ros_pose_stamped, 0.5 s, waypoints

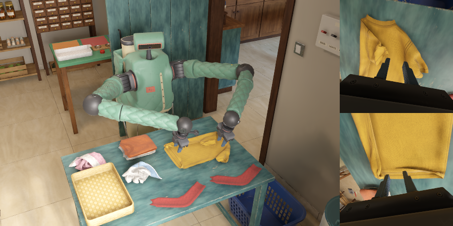R 750 -169 64, -32 0 -95, 95 -5 -32, 35. L 842 71 76, -31 0 -95, 95 -5 -31, 35. Base. Camera 2074 -952 1282, -74 41 -54, 49 87 -1
right_pose: {position: {x: 0.7496, y: -0.1687, z: 0.0641}, orientation: {x: -0.716, y: -0.679, z: 0.118, w: 0.110}}
right_gripper: {position: 0.0348}
left_pose: {position: {x: 0.8422, y: 0.0713, z: 0.0764}, orientation: {x: -0.715, y: -0.682, z: 0.113, w: 0.105}}
left_gripper: {position: 0.0348}
base: {forward: 0.0000, left: 0.0000, turn_left: 0.000}

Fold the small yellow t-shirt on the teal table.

right_pose: {position: {x: 0.8568, y: -0.1767, z: 0.0743}, orientation: {x: -0.726, y: -0.687, z: 0.005, w: 0.003}}
left_pose: {position: {x: 0.9304, y: 0.0497, z: 0.0868}, orientation: {x: -0.724, y: -0.690, z: 0.001, w: 0.002}}
